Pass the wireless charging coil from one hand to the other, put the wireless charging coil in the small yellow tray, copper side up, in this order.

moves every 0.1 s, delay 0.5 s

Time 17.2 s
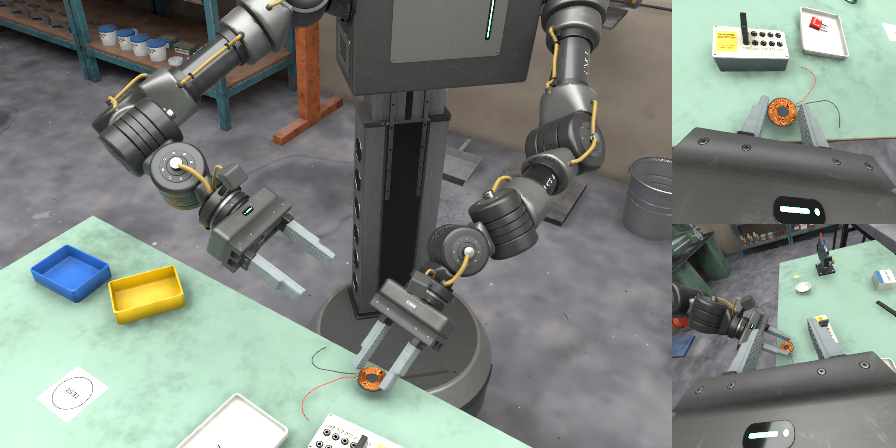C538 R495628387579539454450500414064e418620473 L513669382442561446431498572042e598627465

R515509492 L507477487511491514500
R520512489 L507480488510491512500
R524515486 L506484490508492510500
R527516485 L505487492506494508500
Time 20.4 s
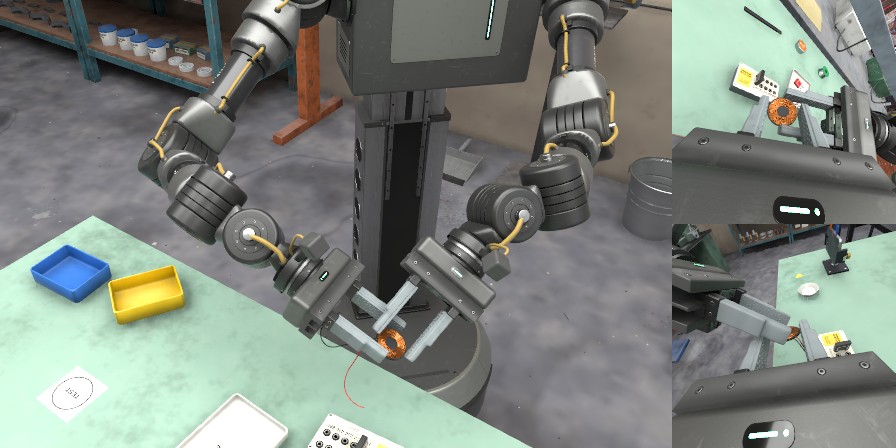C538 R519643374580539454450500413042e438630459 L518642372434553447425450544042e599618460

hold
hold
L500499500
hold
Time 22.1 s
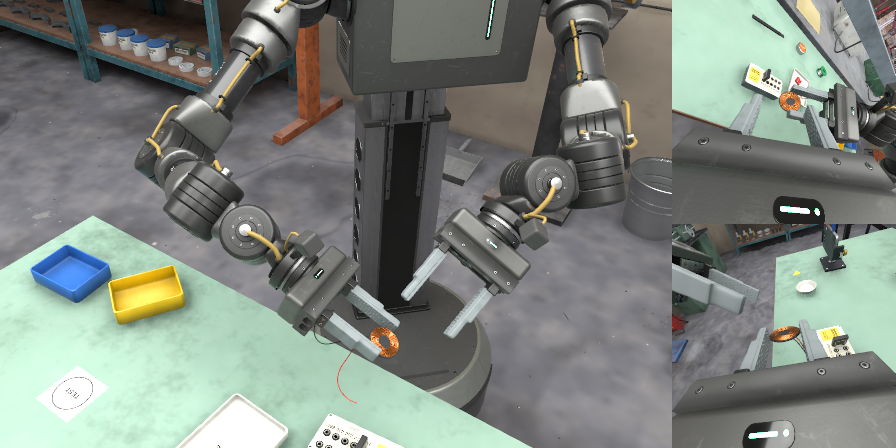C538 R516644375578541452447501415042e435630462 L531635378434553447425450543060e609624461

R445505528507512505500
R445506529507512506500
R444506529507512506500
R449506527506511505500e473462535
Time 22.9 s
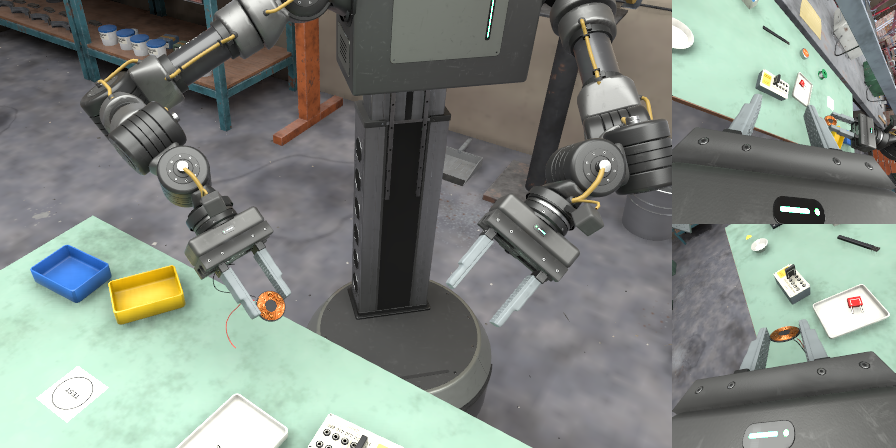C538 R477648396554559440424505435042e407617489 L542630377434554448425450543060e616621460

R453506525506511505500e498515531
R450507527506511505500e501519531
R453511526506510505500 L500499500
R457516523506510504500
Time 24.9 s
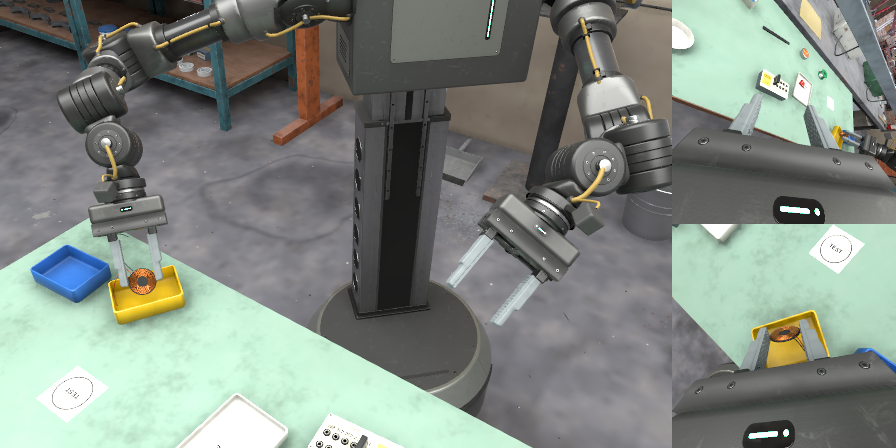C538 R425664424519579441404500470042e399614524 L542629377434554447425450543060e617621460

R499508504
R499509505
R499509504
R499508503501500500510
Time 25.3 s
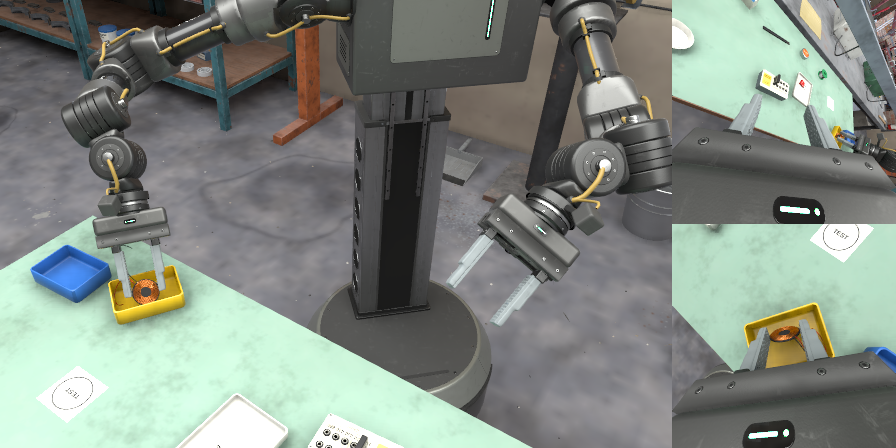C538 R425671425519579441405500470042e400617525 L542630377434554447425450543060e617621460

R500505501501500500507
L500500500
hold
hold
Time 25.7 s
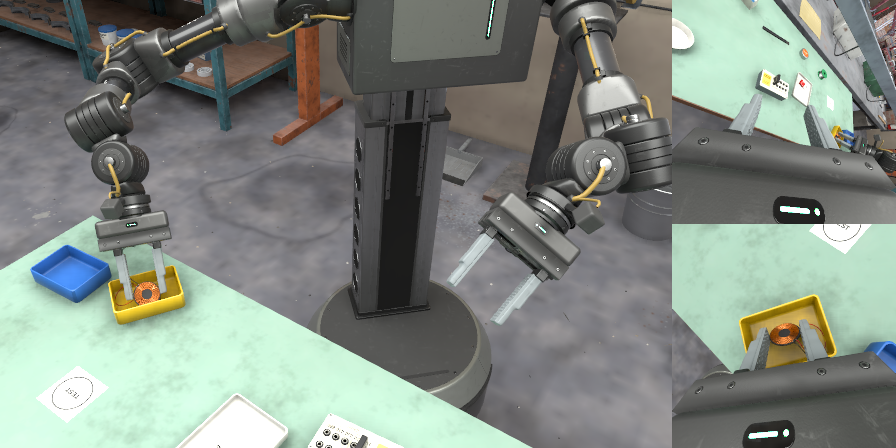C538 R424673426518578441404500471042e401620528 L542629377434553447425450543060e616621460

hold
R500499500
hold
hold
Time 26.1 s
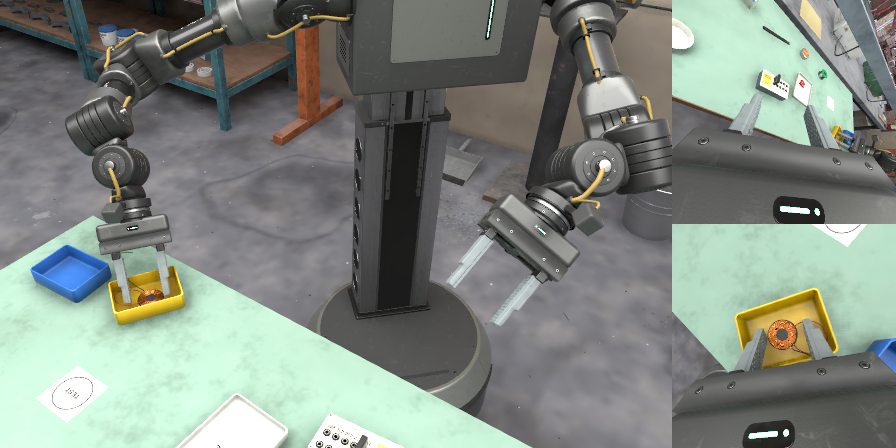C538 R424675427518579441404500471049e401620528 L542629377434554447425450543060e617621460

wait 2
R500496500
R500490500500500500503
R500481501
R500473504500500500511
R498464507
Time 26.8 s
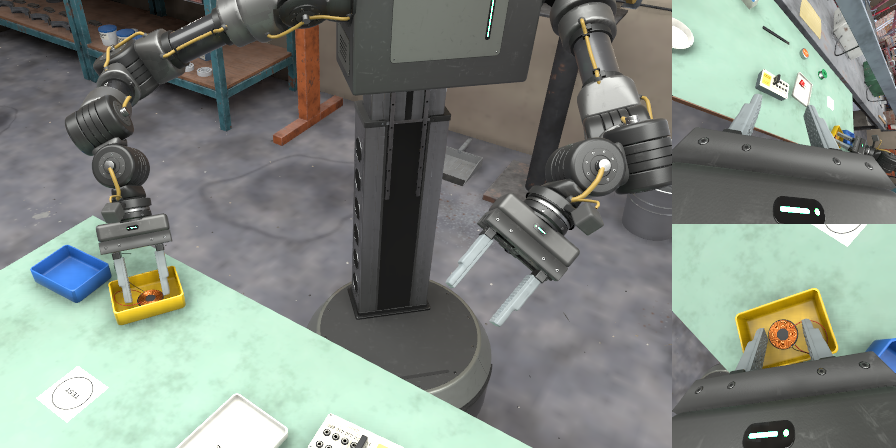C538 R424675427518579441404500471049e401620528 L542629377434554447425450543060e616621460

R497460511500500500511
R496458513
R496461514500500500504
R497470511e495485505
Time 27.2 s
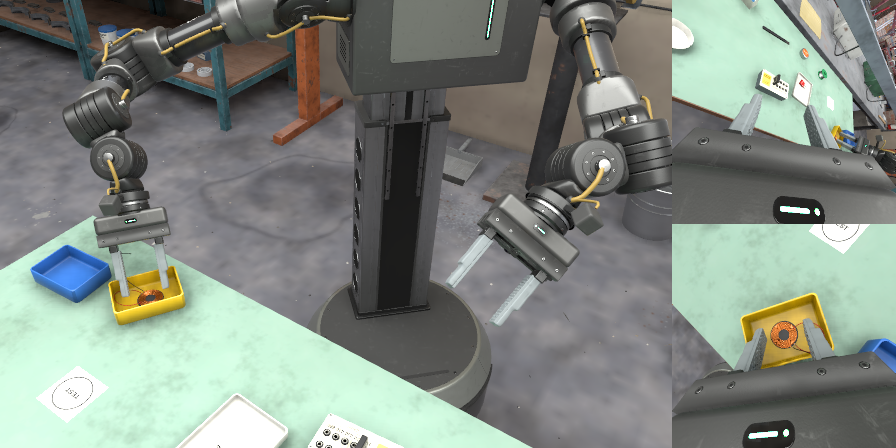C538 R424670427518579441404500471059e400618528 L542630377434554448425450543060e616621460

R498479508e495483505
R499489504e496487503
hold
hold
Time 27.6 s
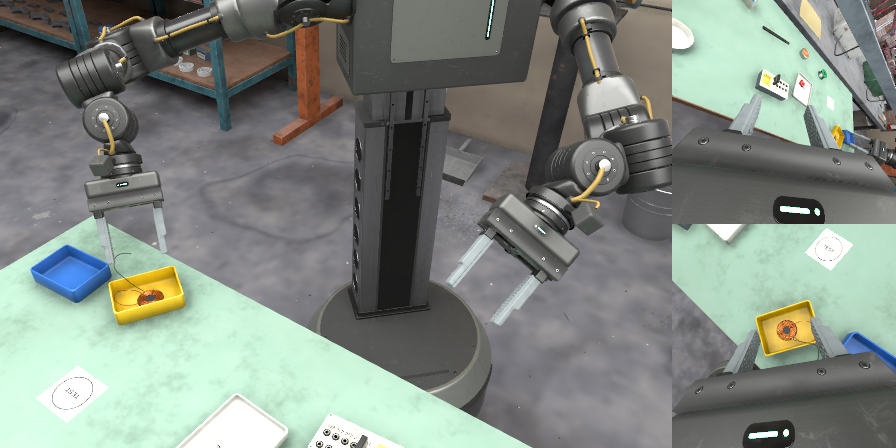C538 R423655431518579441404500471075e398613530 L542629377434554448425450543060e616621460

hold
hold
hold
hold
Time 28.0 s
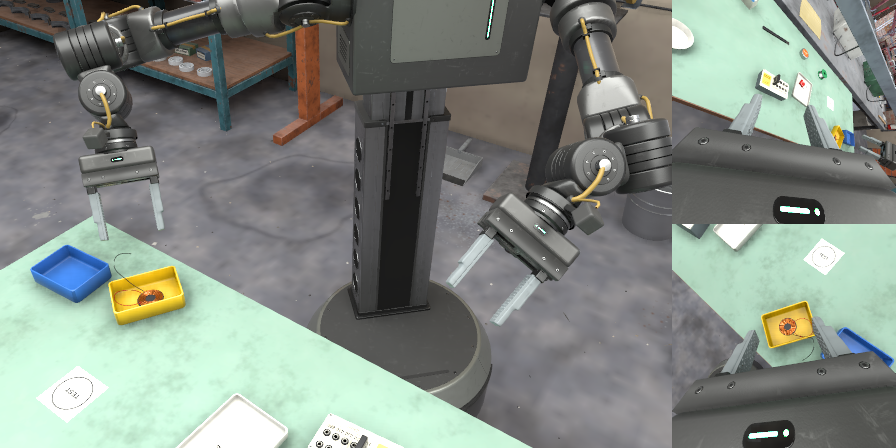C538 R422647434518579441404500471075e397608532 L542629377434554447425450543060e616621460

hold
hold
hold
hold
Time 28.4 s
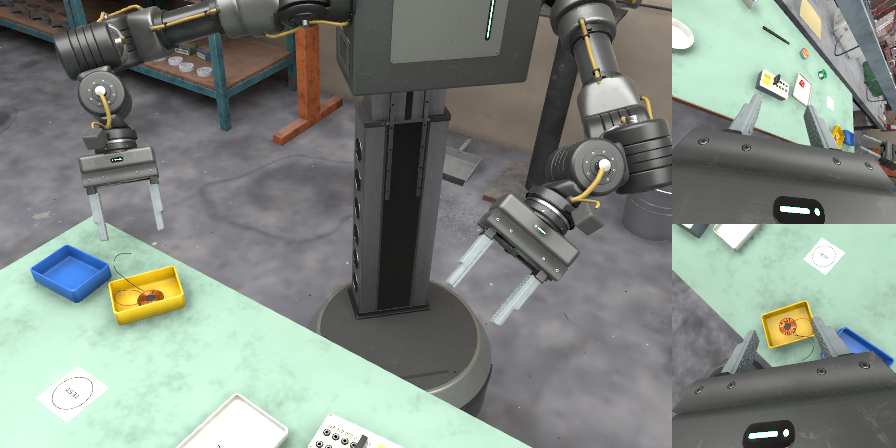C538 R422648434518579441404500471075e397608532 L542629377434554447425450543060e616621460

hold
hold
hold
hold
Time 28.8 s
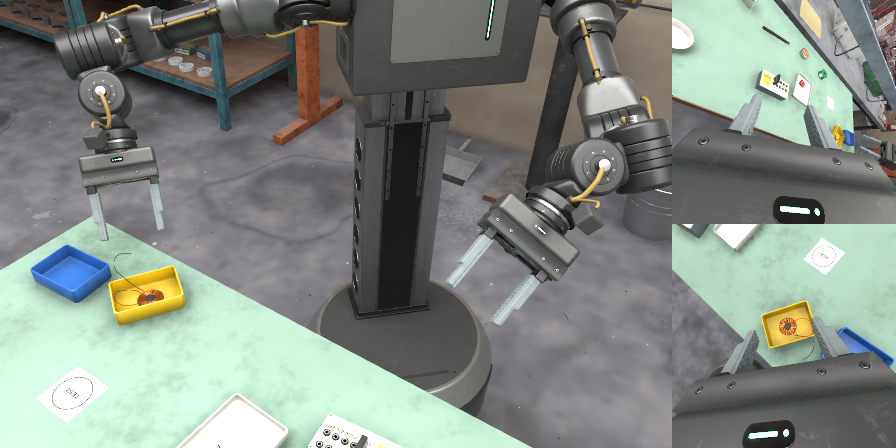C538 R422648434518579441404500471075e397608532 L542629377434554447425450543060e616621460

done
